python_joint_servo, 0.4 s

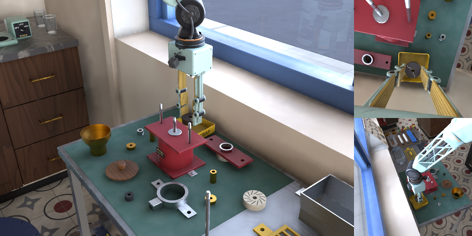R joints 34 48 93 0 38 -38, 724 -477 70, 0 0 -100, -7 100 0, 53. Torso joints 163. Base. Camera 67 -1357 677, 49 72 -49, 82 -57 -2
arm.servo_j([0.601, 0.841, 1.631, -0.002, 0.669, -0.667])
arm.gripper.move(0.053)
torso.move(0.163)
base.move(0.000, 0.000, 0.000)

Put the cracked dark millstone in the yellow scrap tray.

arm.servo_j([0.601, 0.872, 1.633, -0.002, 0.635, -0.667])
arm.gripper.move(0.045)
